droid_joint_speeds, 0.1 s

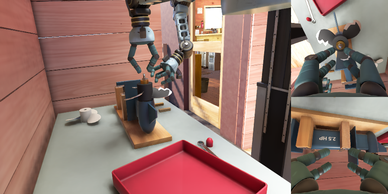R joints 34 90 -110 128 -63 -46 38, 318 -308 161, 80 17 -57, -21 98 0, 37, tips 19 -27 111, 19 26 111, -19 26 110, -19 -26 110. L joints 69 -8 -82 70 67 -93 -117, 419 -123 256, -1 0 -100, 98 -22 -1, 19, tips 18 18 131, 19 -17 131, -19 -18 131, -19 18 131. Torso joints 839. Base. Camera 605 536 355, -26 -92 -29, -96 29 -7

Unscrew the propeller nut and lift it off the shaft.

[0.00, 0.00, 0.00, 0.00, 0.00, 0.00, 0.00, 0.67, 0.000, 0.000, 0.000, 0.000, 0.000, 0.000, 0.000, 0.000, 0.000, 0.000, 0.000, 0.000, -0.06, -0.02, -0.02, -0.08, -0.05, 0.05, 0.14, 0.83, 0.000, 0.000, 0.000, 0.000, 0.000, 0.000, 0.000, 0.000, 0.000, 0.000, 0.000, 0.000, 0.000, 0.000, 0.000, 0.00]
